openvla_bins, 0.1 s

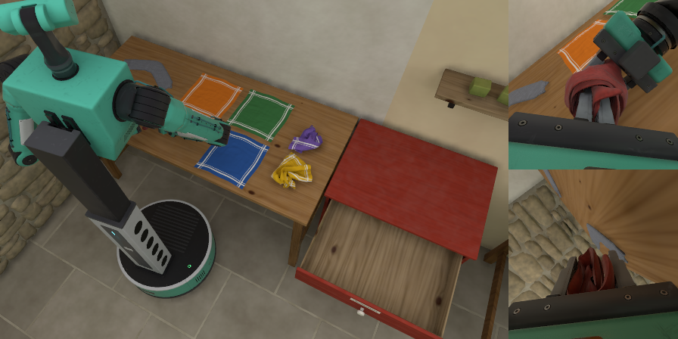R -527 -274 1945, -70 -35 62, -2 88 48, 44. L -538 -262 1899, 72 -34 60, 37 93 9, 5. Base. Camera 2385, -4 -52 -85

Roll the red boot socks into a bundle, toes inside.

128 128 128 127 128 128 95 128 128 128 128 128 128 0 128 128 128
